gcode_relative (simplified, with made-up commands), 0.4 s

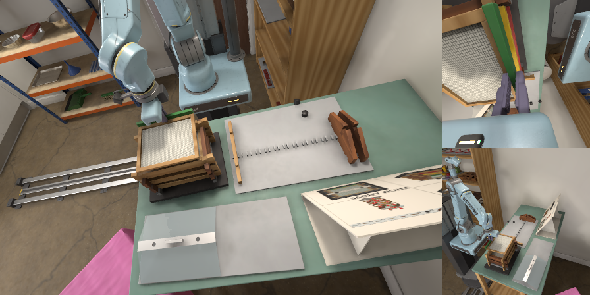R 409 -78 206, 0 1 -100, -100 -6 0, 9. Base. Camera 821 139 650, -51 -11 -86, 11 98 -19

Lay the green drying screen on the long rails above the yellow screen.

G91 G1 X-0.1 Y-0.4 Z-3.7 A0.0 B0.0 C0.0 S0.3
